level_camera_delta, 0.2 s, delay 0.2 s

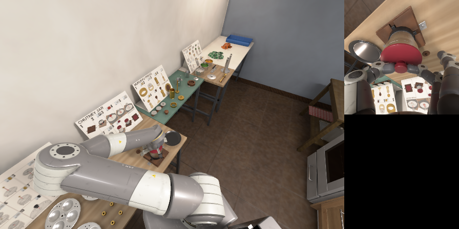R -121 842 485, -12 94 32, -93 0 -37, 22, tips 0 -25 157, 30 94 176, 0 20 159, -30 99 175. Base. Camera 976, 0 74 67, 100 0 0

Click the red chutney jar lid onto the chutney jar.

R501501500500500500510t500494501i500500500m500505500r500500500 B500500500
